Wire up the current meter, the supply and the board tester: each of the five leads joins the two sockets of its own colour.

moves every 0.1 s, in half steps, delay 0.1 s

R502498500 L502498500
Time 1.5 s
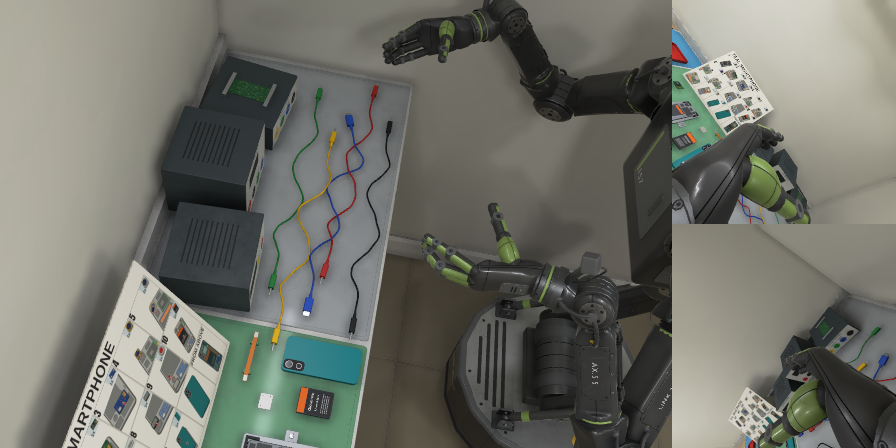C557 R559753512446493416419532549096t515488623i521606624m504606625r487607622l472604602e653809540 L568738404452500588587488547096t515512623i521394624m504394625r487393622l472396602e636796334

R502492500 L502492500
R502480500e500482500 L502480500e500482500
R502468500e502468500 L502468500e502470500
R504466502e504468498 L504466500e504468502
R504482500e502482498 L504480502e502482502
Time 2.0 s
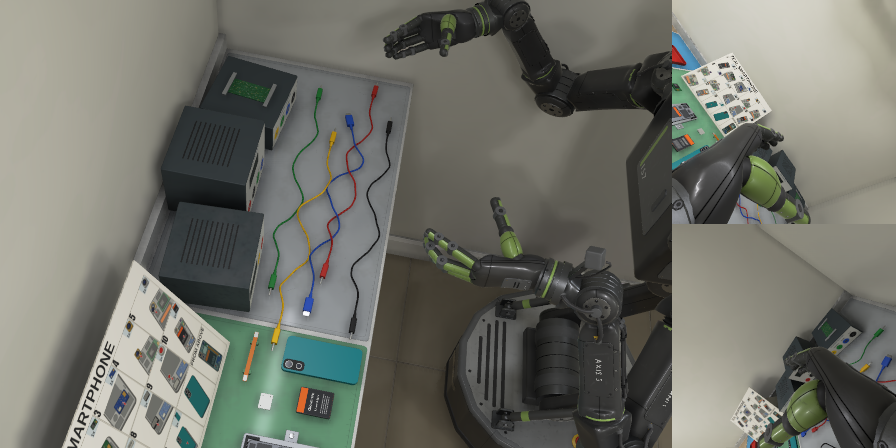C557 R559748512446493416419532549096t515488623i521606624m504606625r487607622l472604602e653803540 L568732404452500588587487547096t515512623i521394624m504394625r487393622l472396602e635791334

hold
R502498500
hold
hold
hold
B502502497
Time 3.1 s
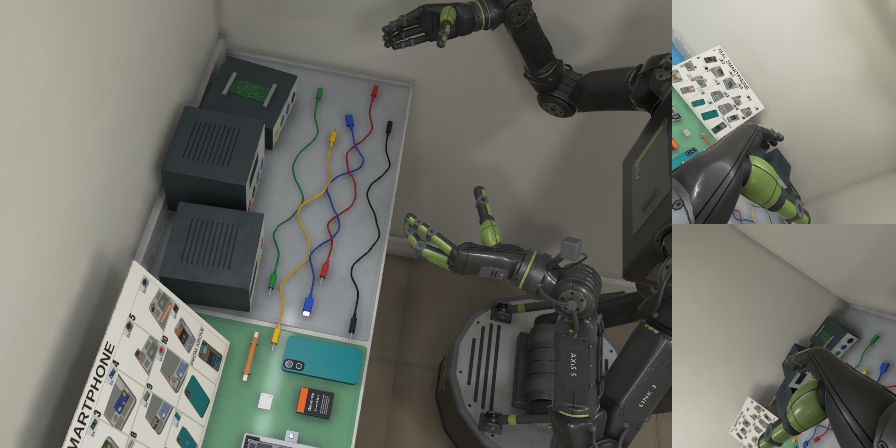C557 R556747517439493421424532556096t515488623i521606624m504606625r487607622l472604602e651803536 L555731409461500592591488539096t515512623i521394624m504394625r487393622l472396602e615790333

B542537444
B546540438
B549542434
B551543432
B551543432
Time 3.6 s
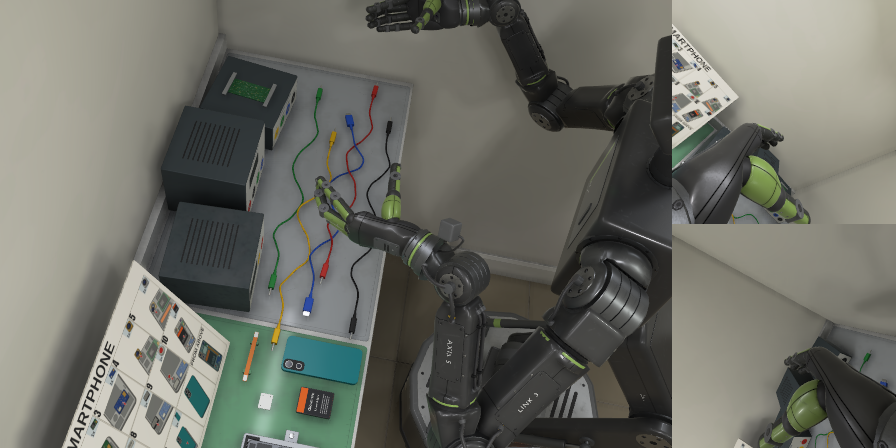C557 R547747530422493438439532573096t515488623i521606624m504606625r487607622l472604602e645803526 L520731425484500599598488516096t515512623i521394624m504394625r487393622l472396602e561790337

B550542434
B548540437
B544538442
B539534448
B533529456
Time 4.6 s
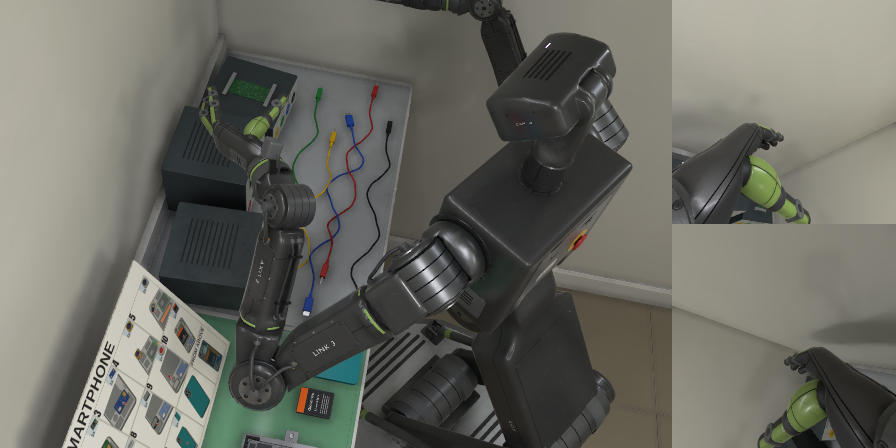C557 R541747550406493465465532588096t515488623i521606624m504606625r487607622l472604602e634803516 L483732459515500599598487485096t515512623i521394624m504394625r487393622l472396602e495790363

hold
hold
hold
hold
hold
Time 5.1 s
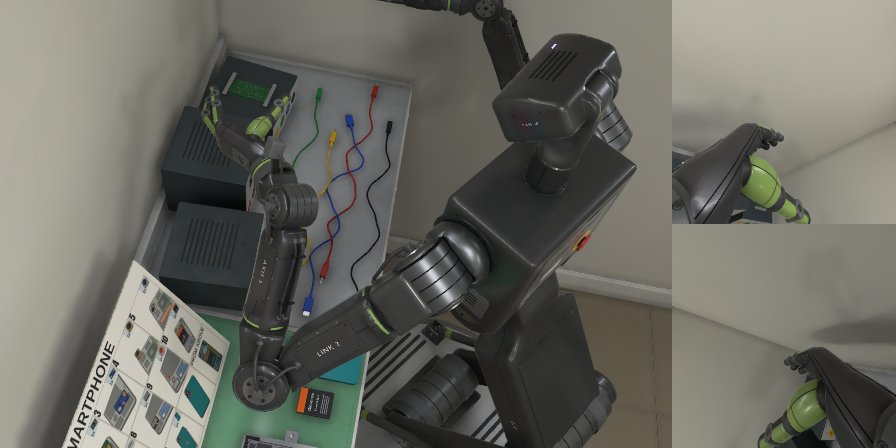C557 R541747550407493465465532588096t515488623i521606624m504606625r487607622l472604602e633803516 L483732459515500599598487485096t515512623i521394624m504394625r487393622l472396602e495790362

hold
hold
hold
hold
Li499500500m500510500r500504501
Li497500500m500534493r500524499l501512505
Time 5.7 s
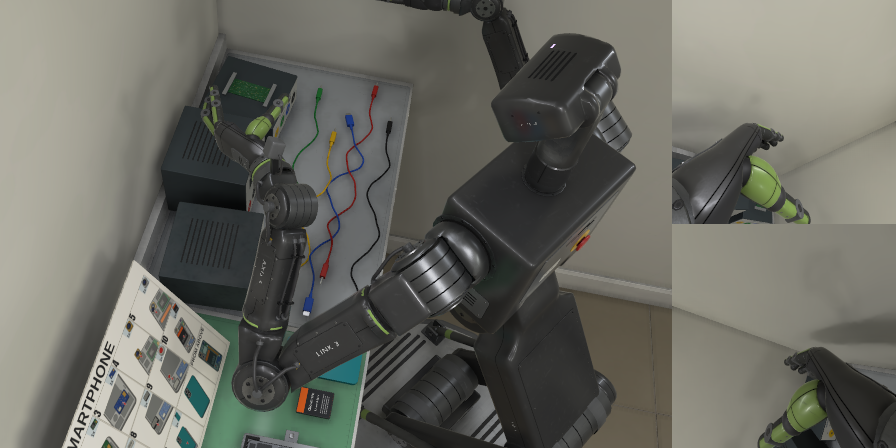C557 R541747550407493465465532588096t515488623i521606624m504606625r487607622l472604602e633803516 L483731459515500599598487485096t515512623i521394624m504395625r487394622l472396602e495790362

Li495500500m501555471r501558481l505543504
Li495500500m502550457r502561455l507563481
Lm502529460r503540449l506551455
Lm501509478l502524457
Lm501503492r501501487
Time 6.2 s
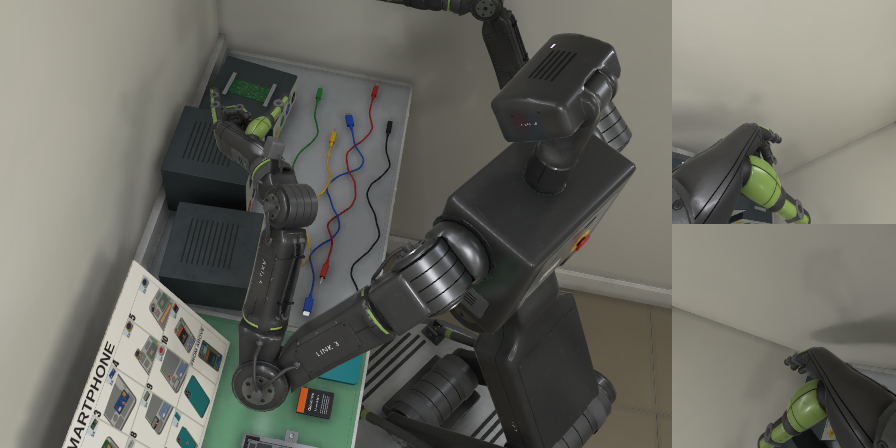C557 R541747550407493465465532588096t515488623i521606624m504606625r487607622l472604602e633803516 L483731459515500599598487485072t515512623i515395624m506456580r490460572l479462569e495790362

Lm500501495l501500494
Lm500500496r500500496l501500496
hold
Ri499500500m500491500r500498500 Lr500500498
Ri497500500m500470494r500475500l501490505 Lr500500499
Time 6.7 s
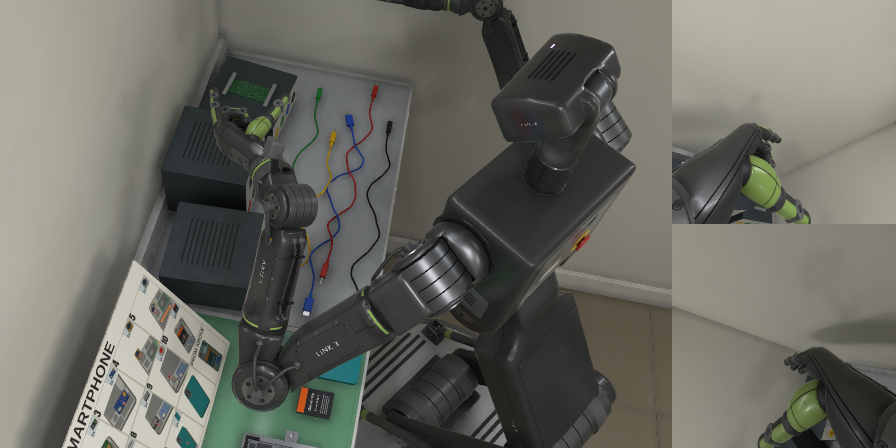C557 R541747550407493465465532588096t515488623i521606624m504605625r487606622l472604602e633803516 L483731459515500599598487485072t515512623i515395624m506456575r490460567l479461560e495790362

Ri495500500m501447474r501445484l504460505
Ri495500500m502448453r502440459l507437484
Rm502468456r503459446l506447458
Rr501485460l503474456
Rr501498482l501496471
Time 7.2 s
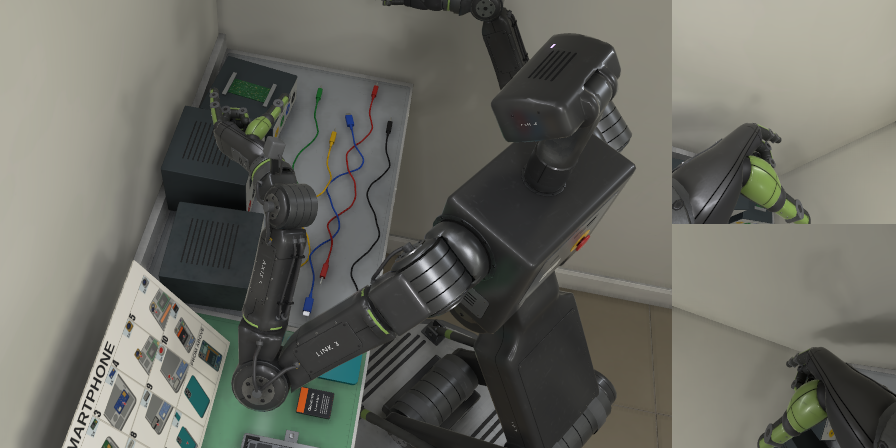C557 R541747550407493465465532588072t515488623i515605624m506544577r490540571l479538571e633803516 L483731459515500599598487485072t515512623i515395624m506456575r490460566l479461560e495790362

hold
Rm500500499r500500498
Rt500501501i500498501l500500498 Lt500499501i500502501
R499502498503500498500t500512502i500483502 L498500501497500502500t500495502i500510502
R493506495511498494500 L495506504494500505500
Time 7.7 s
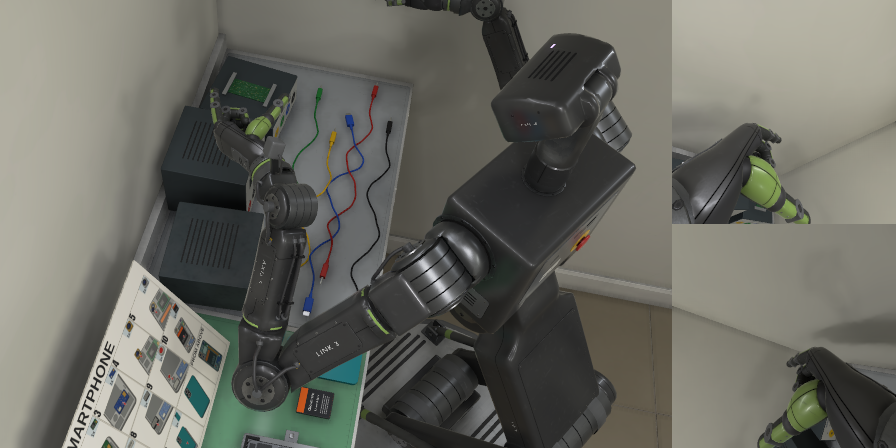C557 R541748550407494465465532588068t515489623i515601625m506544574r490540566l478539560e633802516 L483732459515501599598488485069t515511623i515397625m506456575r490460566l479461560e495789362

R488512494518496488500t500514501 L489512509489500509500t500495501
R481518492526496482500i500491499 L484518512483502511500t500494500i500504500
R478522492529496479500i500490500r500501500 L482520517480502513500i500504500
R478524492531494481500t500503498i500489500 L482520517480502513500t500496500
R481524492531494481500t500509499i500488500 L484520515481502515500t500495500i500503500
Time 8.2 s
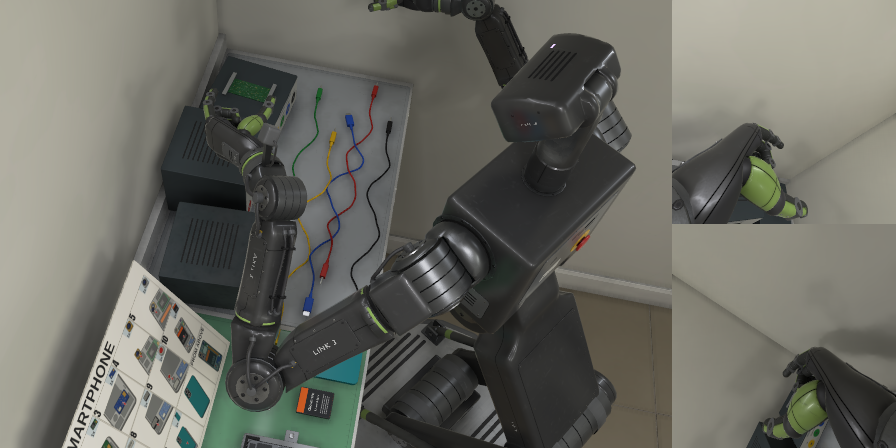C557 R536754548409518462465516592042t515504624i515580626m506544574r490540566l478539560e634799519 L479738463515518597599496485055t515502624i515408626m506456575r490460566l479461560e492785361

R483522491529494479500t500511500i500488500 L487522516481504515500t500495500i500503500
R483520491529494479500t500512500i500494500 L487522516480506513500t500495500i500503500
R484520492529492479500t500511500i500494500 L487522516478506515500t500495500i500503500
R485522494529492479500t500510500 L488522514478506515500t500495500i500503500
R485522494529492479500t500506500i500498500 L490522513480506513500t500495500i500504500
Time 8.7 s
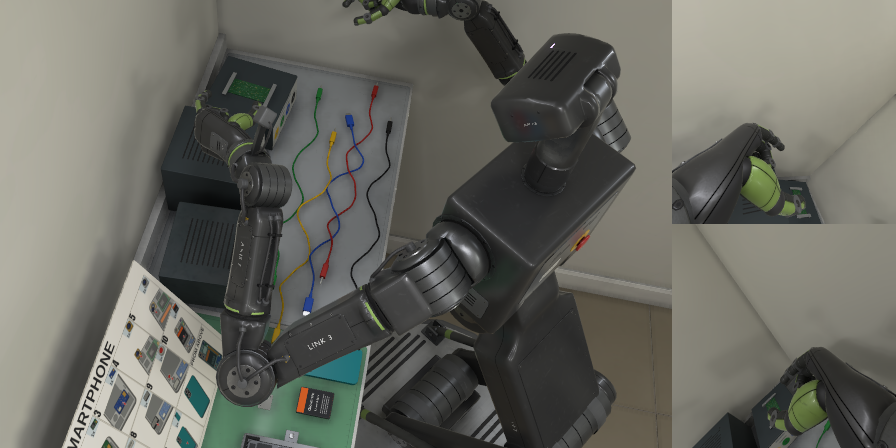C557 R531762547418545465460497592020t515520624i515568626m506544574r490540566l478539560e633794524 L474745468516538591598506480046t515495624i515412626m506456575r490460566l479461560e489779361

R488520494529492479500t501512498i502485496m500500499r500500499l501500499 L491522515480506513500t500495500
R488518494529492479500t500504500i500499500m500500501r500500501l501500500 L491522515480508513500t500496500i500504500
R489518496529492479500t500508499i500491498m500500499r500500499l500500499 L493520513481510515500t500496500i500504500
R492518496529490479500t501520494i502484494m500500497r500500498l500500498 L493520513481510515500t500496500i500504500
R492516496529490479500t499498501i499505501m500499500r500500501l500501500 L494522515478510515500t500496500i500504500
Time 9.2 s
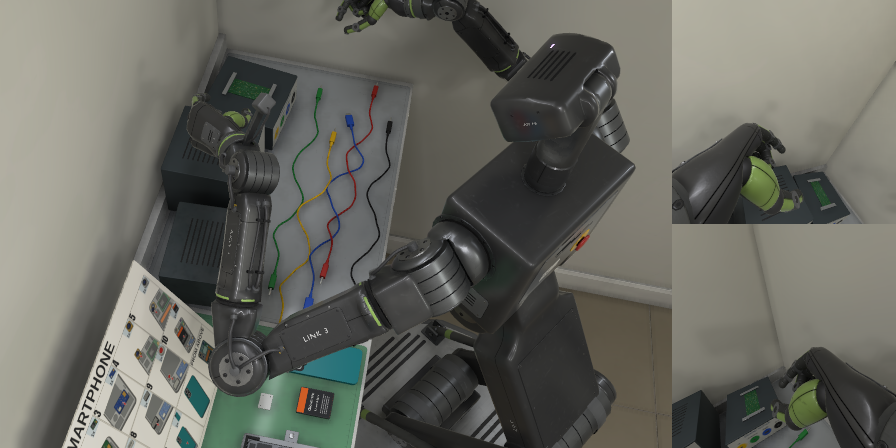C557 R528769546432569475450482585002t516533623i516556623m506544573r490540565l479539559e631789528 L471752471517557581594514470036t515489624i515418626m506456575r490460566l479461560e486776363

R492516496529490479500m500500501r500500501l500500501 L496522514478510515500i500504500
R493516498528490478500t499488503 L497520512480510513500t500497500i500505500
R496514498527490479500 L497520512480512513500t500496500i500505500
R497514500527490479500 L496520511481512515500i500506500
R497514500528488478500 L497520510481514515500t500496500i500506500
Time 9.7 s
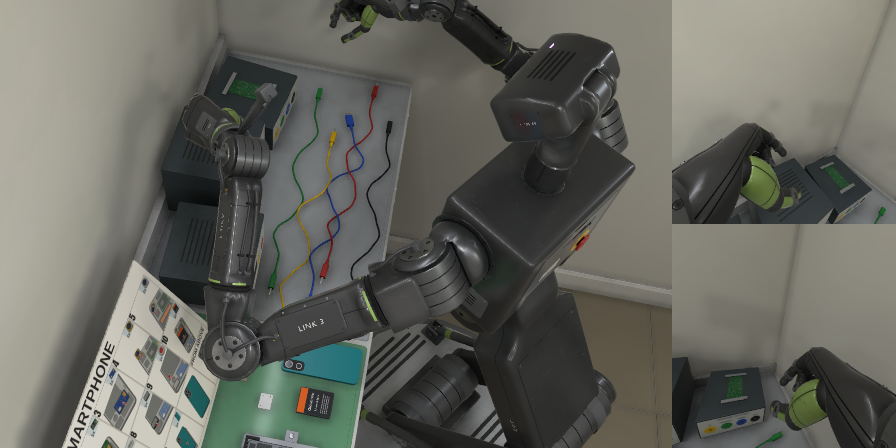C557 R526774546450586490438472573013t515527624i515567626m506544574r490540566l478539560e628783531 L470760475516573566588519457028t515484624i516425626m506456575r490460566l479461560e484773368

R497510500528488478500 L499520511480514513500t500496500i500506500
R498508501527490479500 L499520511480514513500t500496500i500506500
R500510503527490479500 L499520511480514513500t500496500i500506500
R500508503528488478500 L499518508480516513500t500496500i500506500
R501506502527488476500 L501516507482516512500t500495500i500506500
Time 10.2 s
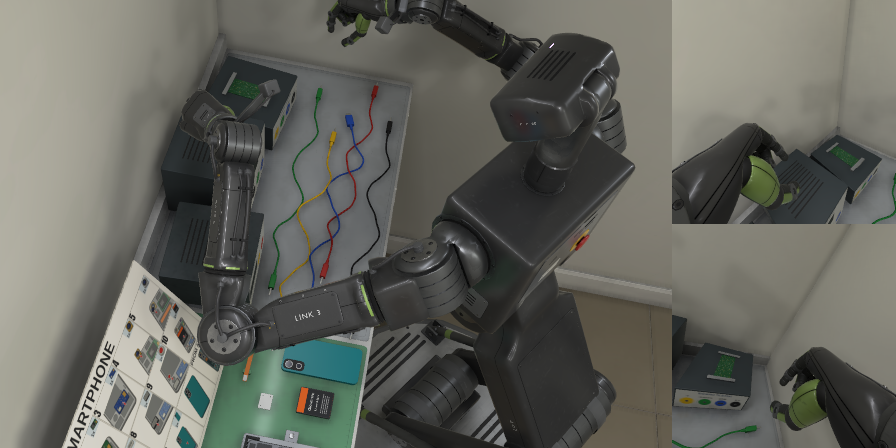C557 R526778548470595510424470558013t515527624i515567626m506544574r490540566l478539560e625778533 L469766477514586548578520441018t515478624i516434626m506456574r490460566l479461560e482771373

R501504502525488477500 L501516507483516514500t500495500i500507500
R502504503525490477500 L502516509481518515500t499495500i500507500
R504502505525490477500 L501516507480518513500t499495500i500506500
R504500505524488476500 L501516507482518512500t499495500
R504500505526488474500 L501514507482520512500t500495500
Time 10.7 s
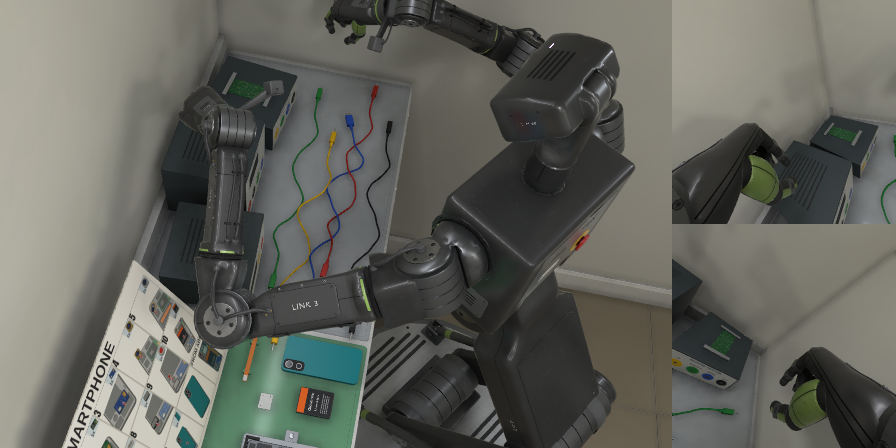C557 R527779550490595531413477543013t515527624i515567626m506544574r490540566l478539560e621772535 L468772479509595530565517426006t515471625i516443626m506456574r490460566l479461560e481769379

R505498503526488474500 L501514507480520513500t500495500
R505496503524490476500 L502514506481520515500t500495500
R505496506524490476500 L502512506483520514500t500495500
R507494505524490476500 L501512504482520512500t501496499i501504498m500500499l500500499
R505492503521490478500 L502510503485518510500t500497500i500500499m500500499
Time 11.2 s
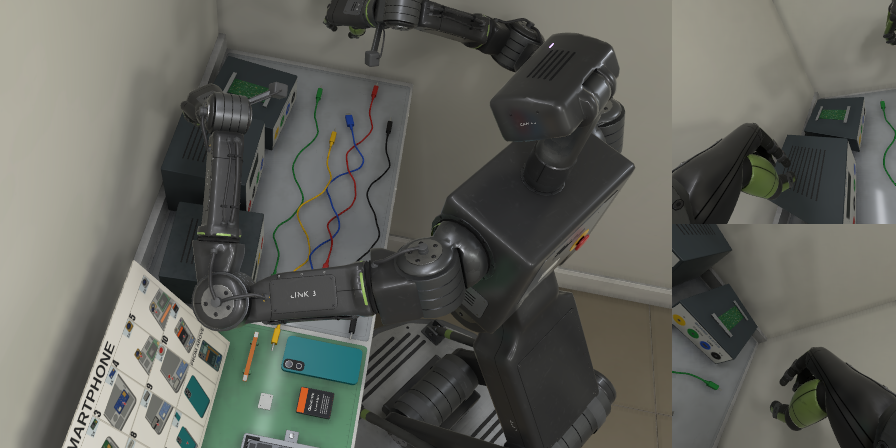C557 R528778552508585552405491529013t515527624i515567626m506544574r490540566l478539560e617767536 L467776480501599511547509412000t515464624i516444626m506456574r490460566l479461560e480766385

R505494503516492482500 L501506502488514507500m500501500
R504496502510496490500 L503502500492508506500m500500501
L503500500i500499501
hold
R503498500500500500500
hold
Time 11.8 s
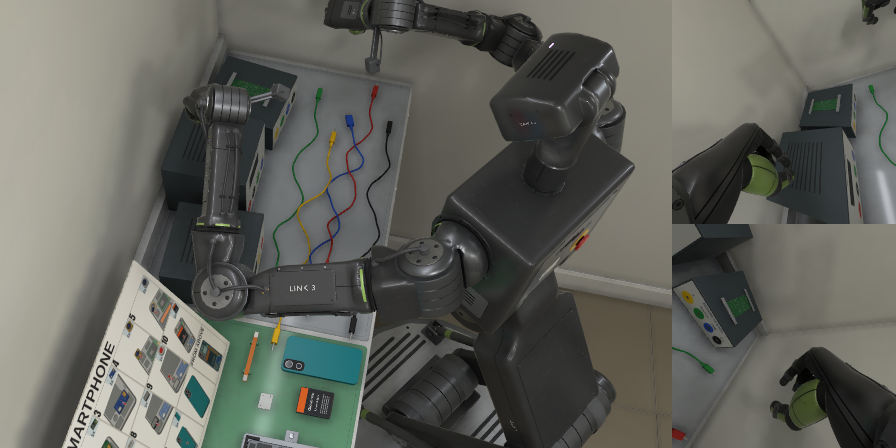C557 R529778553513580559403497525013t515527624i515567626m506544574r490540566l478539560e615765536 L467778480498600505541505409000t515462625i516443626m506456575r490460566l479461559e479765387

R502498499
L503496498
R503496498
L504496499
L504496499
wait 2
E501503
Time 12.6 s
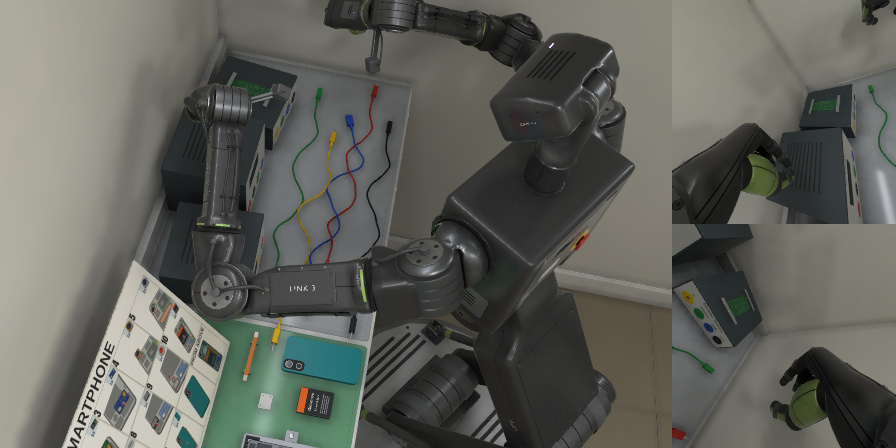C557 R529778553513580559403497525013t515527624i515567626m506544574r490540566l478539560e615765536 L468777480498600505541505409000t515462625i516443626m506456575r490460566l479461559e479765387

E504520
E509545
E514565
E514566
E510546
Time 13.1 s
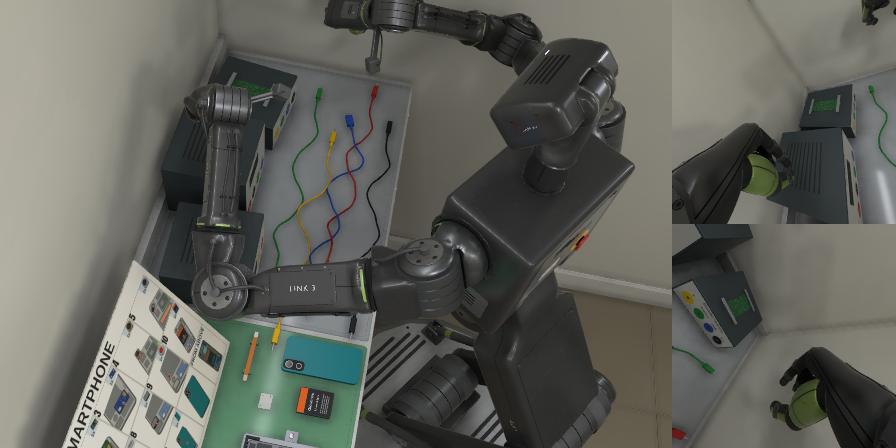C557 R529778553513580559403497525013t515527624i515567626m506544574r490540566l478539560e615765536 L467777480498600505541505409000t515462625i516443626m506456575r490460566l479461559e479765387

hold
R503496498
hold
hold
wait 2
R522506507 L496512498
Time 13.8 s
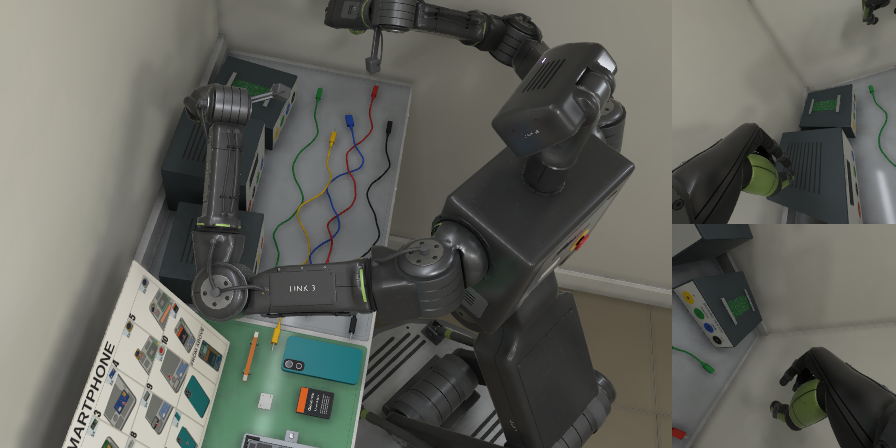C557 R529777553513580559403497525013t515527624i515567626m506544574r490540566l478539560e615765536 L467777480498600505541505409000t515462625i516443626m506456575r490460566l479461559e479765387

R544518514e545506508 L488528496
R559536518e566516508 L485544496
R563554520e573522503 L485550496
R553574517 L488544496
R538588510 L493530497
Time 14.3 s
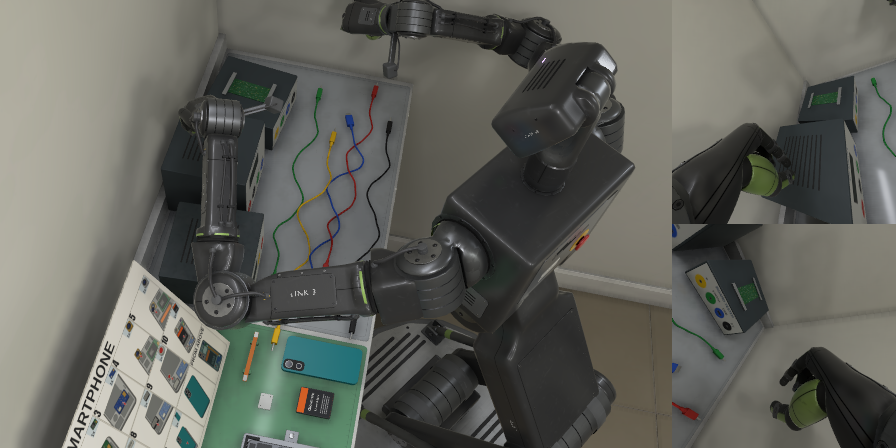C557 R541787557513580559403497525013t515527624i515567626m506544574r490540566l478539560e632770537 L464788479498600505541505409000t515462625i516443626m506456575r490460566l479461559e481769384

R527596508 L499514498
R522598507
R521596505
R522590504
R523582506
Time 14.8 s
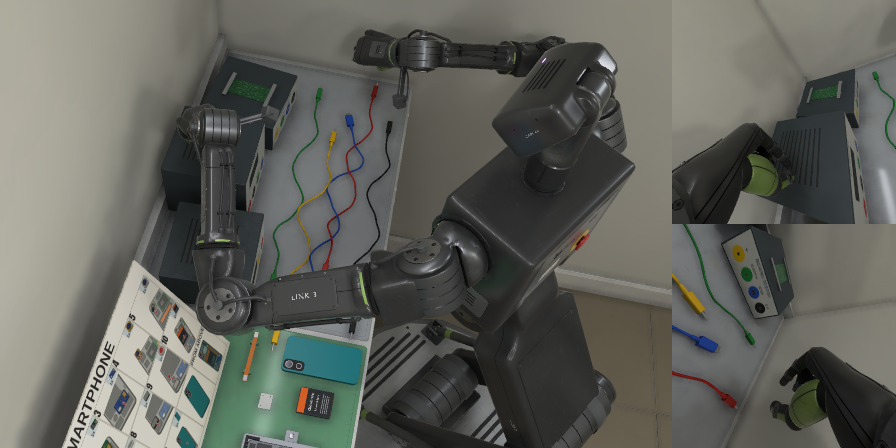C557 R548814559513580559403497525013t515527624i515567626m506544574r490540566l478539560e642780532 L463791479498600505541505409000t515462625i516443626m506456575r490460566l479461559e481770383

R521570505e520516491
R515550504
R511532502
R507514500 L502498499
hold
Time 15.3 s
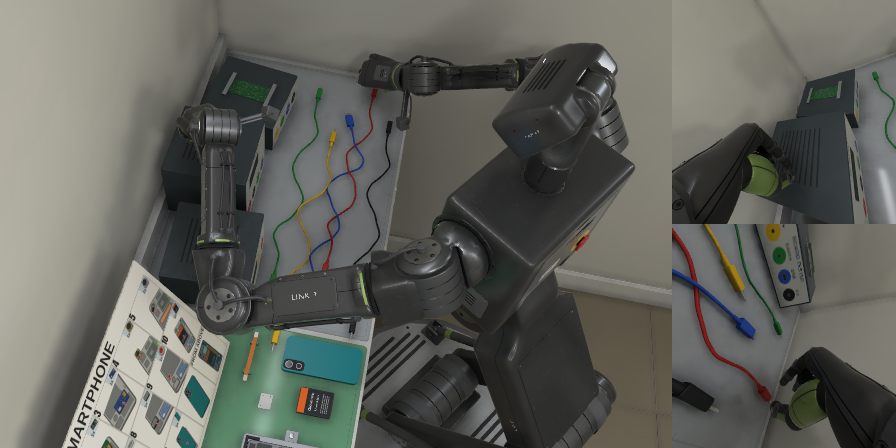C557 R552829561513580559403497525013t515527624i515567626m506544574r490540566l478539560e645783531 L463791479498600505541505409000t515462625i516443626m506456575r490460566l479461559e481770383

hold
hold
L502504499
L502510499
L502512499
L502510499
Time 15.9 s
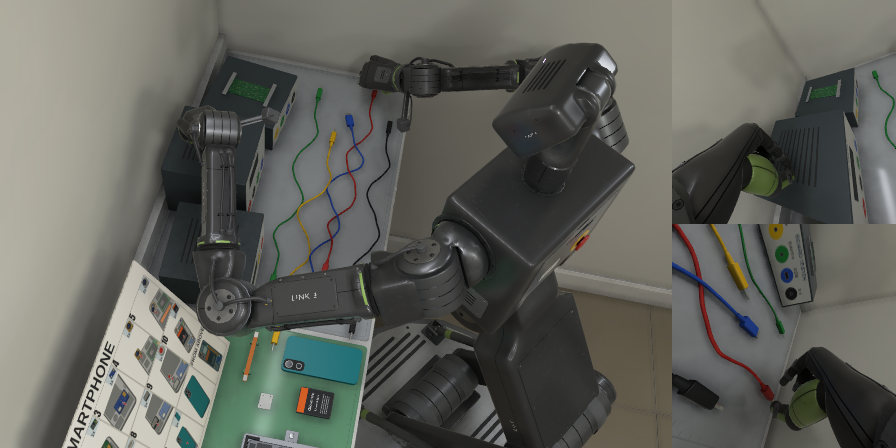C557 R552829561513580559403497525013t515527624i515567626m506544574r490540566l478539560e645783531 L463793479498600505541505409000t515462625i516443626m506456575r490460566l479461559e481771383

L502510499
L502512499
L500512500
L500512500
L502510499
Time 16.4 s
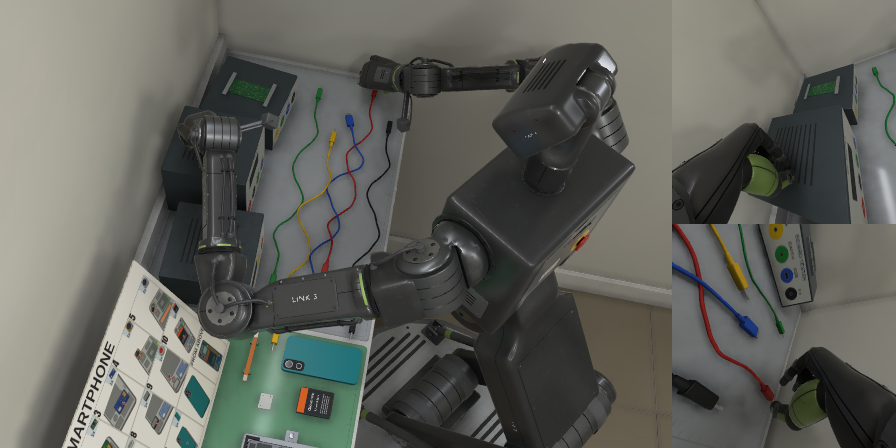C557 R552829561513580559403497525013t515527624i515567626m506544574r490540566l478539560e645783531 L463796479497600505541506409000t515463625i516443626m506456575r490460566l479461559e482773382

L502512499
R500500500
L500514500
Lt501501500
hold
hold
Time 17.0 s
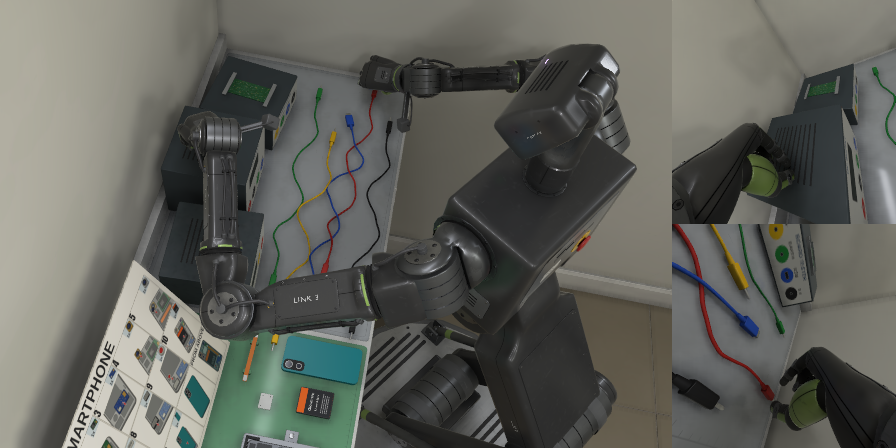C557 R552829561513580559403497525013t515527624i515567626m506544574r490540566l478539560e645783530 L463796480497600505541506409000t515463624i516443626m506456575r490460566l479461559e482773383

L502518499
L502524499
L502528499
L500532500
L500534500
hold
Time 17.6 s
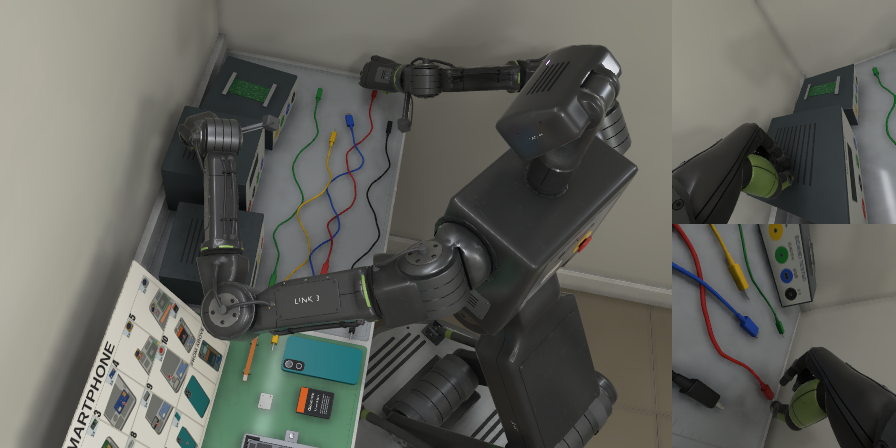C557 R553828560513580559403497525013t515527624i515567626m506544574r490540566l478539560e645783530 L463796479497600506541507409000t514462624i516443626m506456575r490460566l479461559e482773383

Lt502501501
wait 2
R497502499 L498536501
R499506498500498500500 Lt503501501
R499510496 L500538500t503501501
R499510496
R499512498
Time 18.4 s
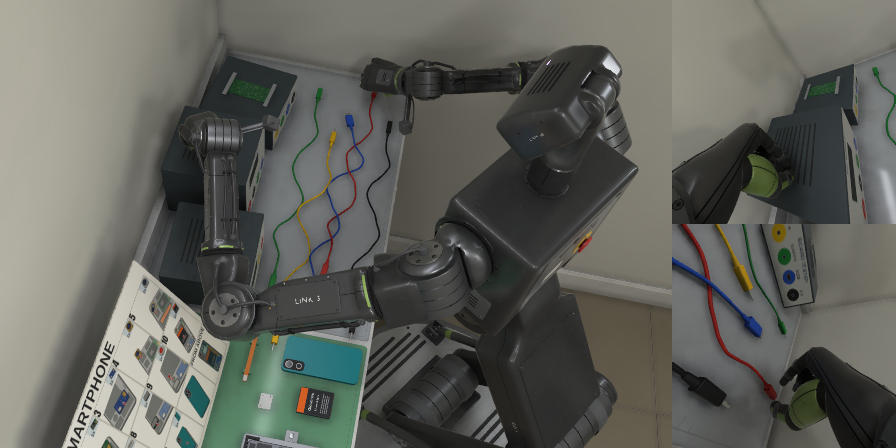C557 R553830559512580559403497524013t515527624i515567626m506544574r490540566l478539560e646783530 L463796479497600506541507409000t514462624i516443626m506456575r490460566l479461559e482773383

R497512502
R497512502
R497512502
R497514502
R497514502 Lt504502502
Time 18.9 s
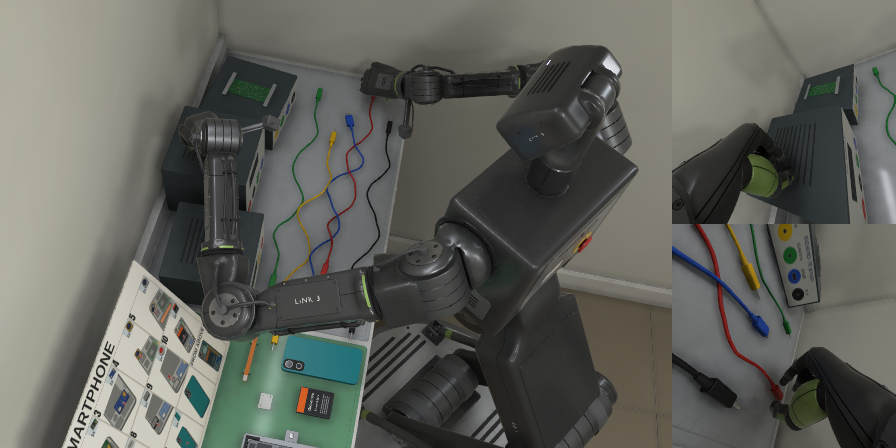C557 R553833559512580559403497524013t515527624i515567626m506544574r490540566l478539560e646785529 L463796479497600506541507409000t514462624i516443626m506456575r490460566l479461559e482773383

R497512502
R497510502
R497502502
hold
Lt503503500
